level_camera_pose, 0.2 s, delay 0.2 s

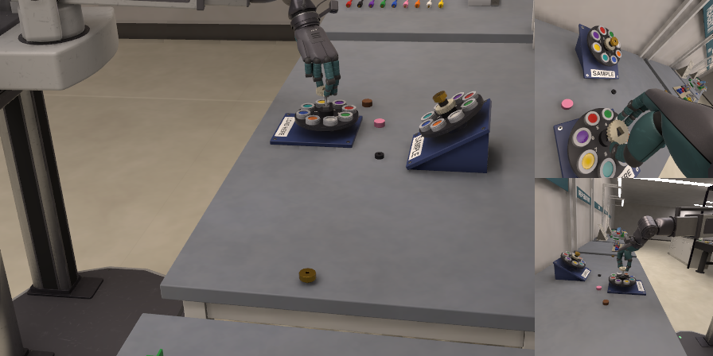R 83 721 1856, 0 100 0, 37 0 -93, 37, tips 14 18 122, 24 70 123, 6 70 123, -8 29 69, -17 31 61. Base. Camera 831, -3 45 89, 100 7 0
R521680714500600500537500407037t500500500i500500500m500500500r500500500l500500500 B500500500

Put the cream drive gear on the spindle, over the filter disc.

R520681714500600500537500407022t501507499i499496499m500498499r500500499l501500501
